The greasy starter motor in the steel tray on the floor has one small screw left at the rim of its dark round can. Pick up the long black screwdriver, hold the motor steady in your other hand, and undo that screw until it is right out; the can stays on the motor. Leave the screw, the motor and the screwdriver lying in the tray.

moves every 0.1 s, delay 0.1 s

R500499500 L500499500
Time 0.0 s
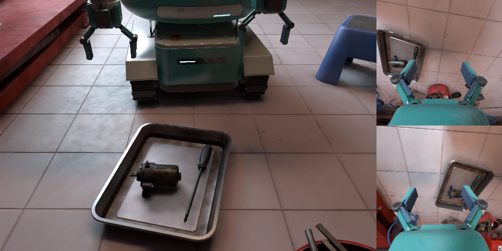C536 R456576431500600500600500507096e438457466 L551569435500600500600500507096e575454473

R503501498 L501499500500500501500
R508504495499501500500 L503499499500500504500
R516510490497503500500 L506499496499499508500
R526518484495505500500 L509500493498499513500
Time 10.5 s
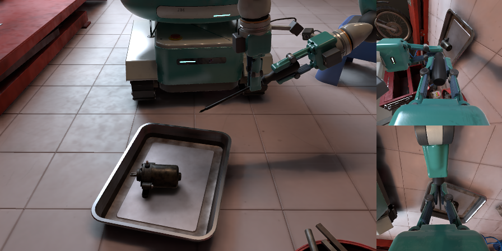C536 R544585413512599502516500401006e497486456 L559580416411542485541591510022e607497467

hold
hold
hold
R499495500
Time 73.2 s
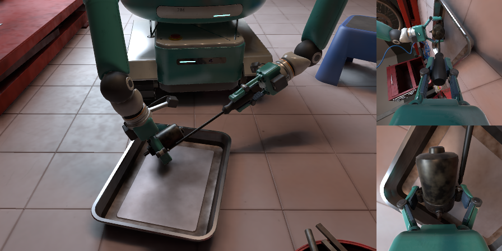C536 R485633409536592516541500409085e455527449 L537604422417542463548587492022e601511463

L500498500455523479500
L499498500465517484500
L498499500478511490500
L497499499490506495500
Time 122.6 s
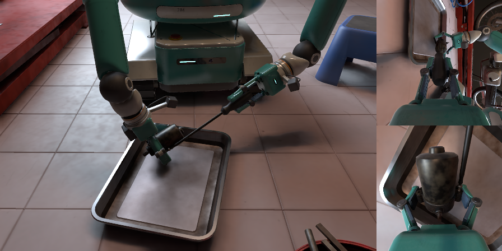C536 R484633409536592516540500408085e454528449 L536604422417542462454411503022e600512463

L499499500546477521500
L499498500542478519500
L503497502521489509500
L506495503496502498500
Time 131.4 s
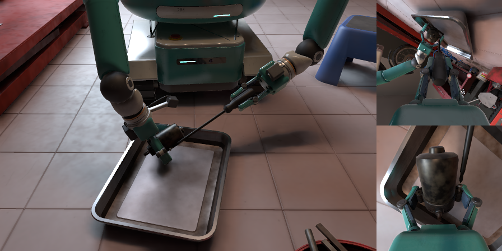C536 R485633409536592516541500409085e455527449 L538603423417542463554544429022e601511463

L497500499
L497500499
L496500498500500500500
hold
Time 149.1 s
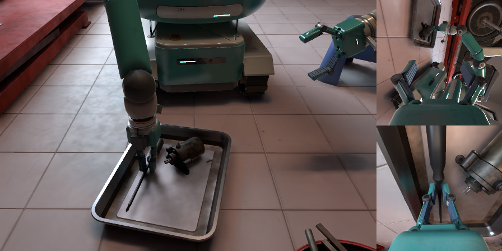C536 R477636396500600500597500477020e464530449 L574572418411542485458409493096e613493473

hold
hold
R500496500
R500493500
R500485500
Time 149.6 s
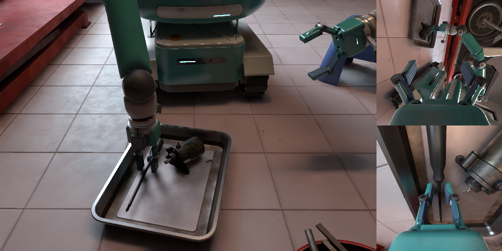C536 R477636396500600500597500477026e464530449 L574572418411542485458409493096e613493473

R500474500
R500462500
R500453500
R500451500500500500540
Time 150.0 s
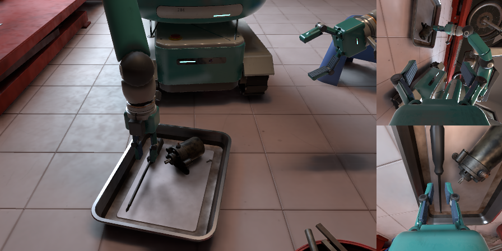C536 R477623396500600500597500477026e462518446 L574572418411542485458409493096e613493473

R500455501500500500540
R500466501501500500540
R500480500501500500540
R500491500501500499540
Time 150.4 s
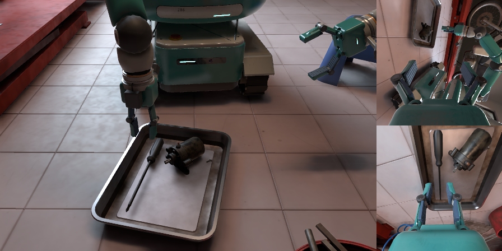C536 R477607396500600500597500477039e459500446 L574572418411542485458409493096e613493473

R500496500500500500540
R500498500500500500538
hold
hold
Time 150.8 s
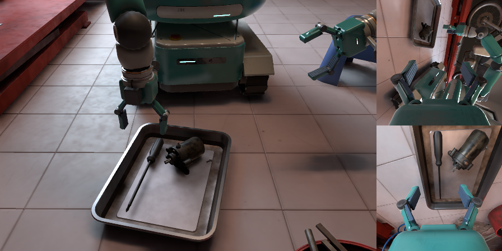C536 R477606396500600500597500477093e459498446 L574572418411542485458409493096e613493473

hold
hold
hold
hold
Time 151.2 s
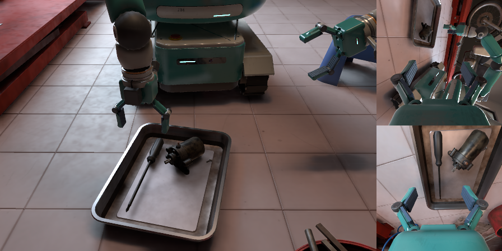C536 R477606396500600500597500477096e459498446 L574572418411542485458409493096e613493473

hold
hold
hold
hold
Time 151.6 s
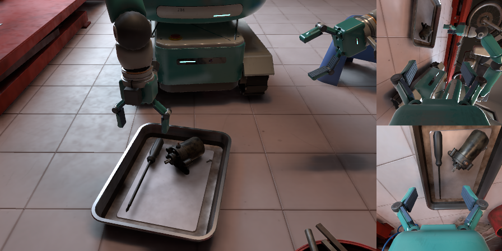C536 R477606396500600500597500477096e459498446 L574572418411542485458409493096e613493473

done
